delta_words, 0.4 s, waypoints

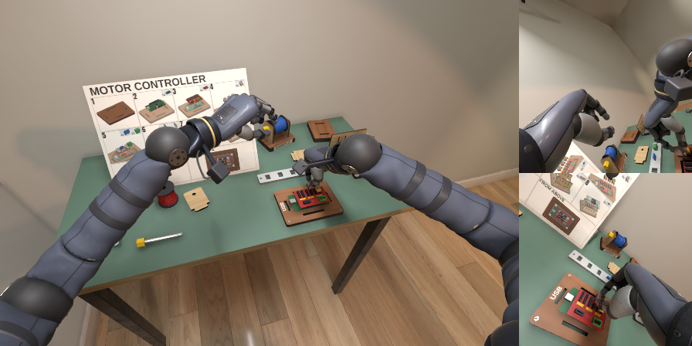R 135 481 445, 0 100 7, -26 -7 96, 2, tips 15 33 124, 16 56 125, 6 45 63, -10 42 56, -22 41 51. L 21 317 452, 58 65 50, -49 76 -42, 5, tips 15 -32 124, 15 -62 126, 6 -44 74, -10 -40 66, -21 -39 60. Base. Head -14 46. Camera 559, 0 71 70, 100 0 0

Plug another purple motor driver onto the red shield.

R down 8 near 1 tipaway 0 close 2t502512497i502489496m500500500r499502499l501499500 L right 0 open 1t500500500i500500500m500500499r500500500l500500500 B500500500
